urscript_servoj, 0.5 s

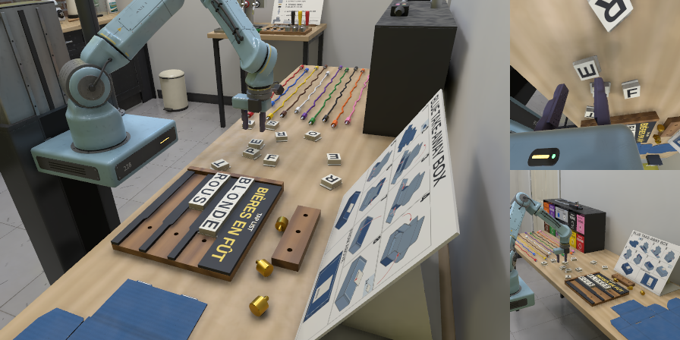R joints -58 50 -55 112 40 58 49, 504 163 63, 0 0 -100, 100 -5 0, 42. Torso joints 512. Base. Camera 868 -736 473, -34 80 -49, 93 38 -4
servoj([-1.0092, 0.8693, -0.9630, 1.9572, 0.6958, 1.0157, 0.8613])
rq_move(107)
set_torso([0.512])
set_base([0.000, 0.000, 0.0000])

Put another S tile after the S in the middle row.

servoj([-1.1739, 0.9605, -0.9622, 1.7782, 0.6715, 1.1224, 1.1248])
